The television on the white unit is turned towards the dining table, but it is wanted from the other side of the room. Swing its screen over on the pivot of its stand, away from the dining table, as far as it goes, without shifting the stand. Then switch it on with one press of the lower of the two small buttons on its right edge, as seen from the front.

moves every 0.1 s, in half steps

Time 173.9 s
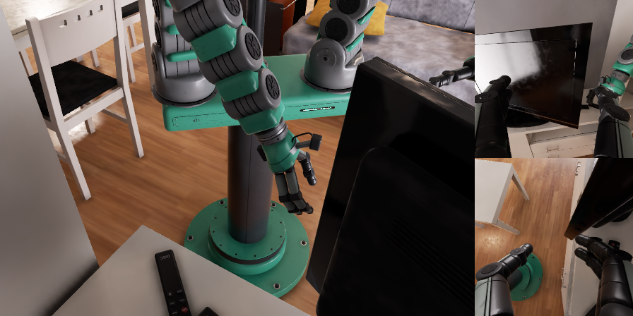C542 R537647388550585483467501406066t500458645i512541646m488541646e473534416 L602590393439507421422510562126t500575645i512426647m488426647e646538491

R501564496
R501546496
R499532496
R501518498
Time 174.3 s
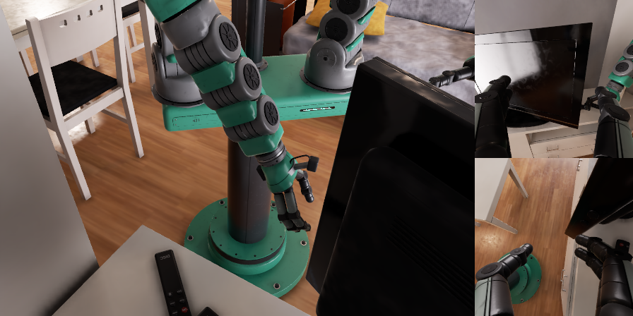C542 R538657387550585483467500406066t500458645i512541646m488541646e471545408 L602590393439507421422510562126t500575645i512426647m488426647e646538490

hold
hold
R511500497
R521502494
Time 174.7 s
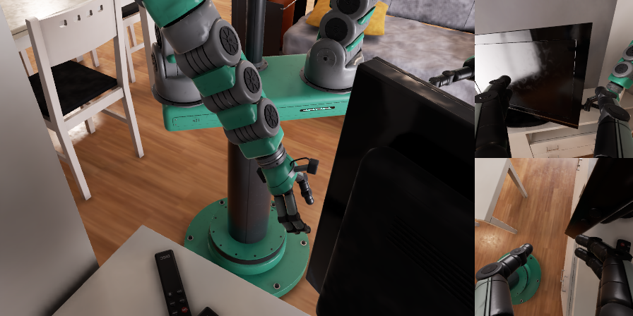C542 R539658387550585482467500406066t500458645i512541646m488541646e471546408 L602590393439507421422510562126t500575645i512426647m488426647e646538490

R520502490
R513500487
R509500490
R506500494
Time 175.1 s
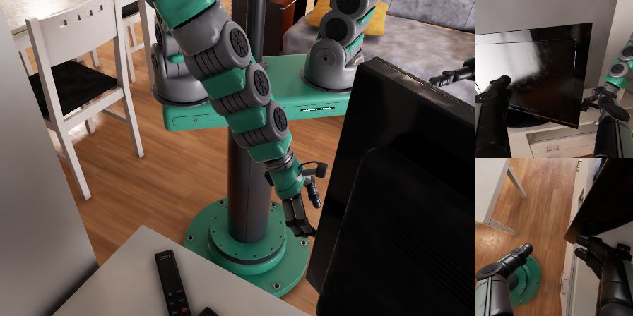C542 R542658384550585482467500406066t500458645i512541646m488541646e475546406 L602590393439507421422510562126t500575645i512426647m488426647e646538490

R504502495
R501500498
R498500508i500502501
R493500515i500503501
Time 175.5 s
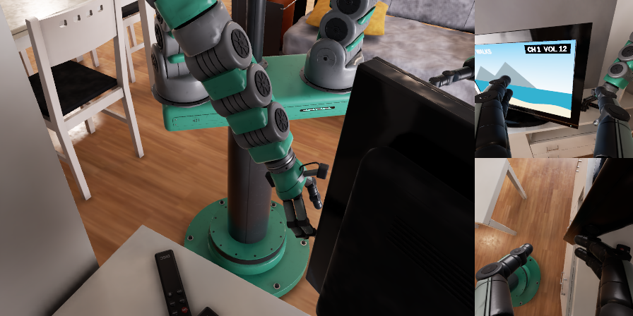C542 R542658384550585482466500406065t500458645i512540646m488541646e475546406 L602590393439507421422510562126t500575645i512426647m488426647e646538490

R488500517
R488500517
R493500510i500499500
Ri500499500
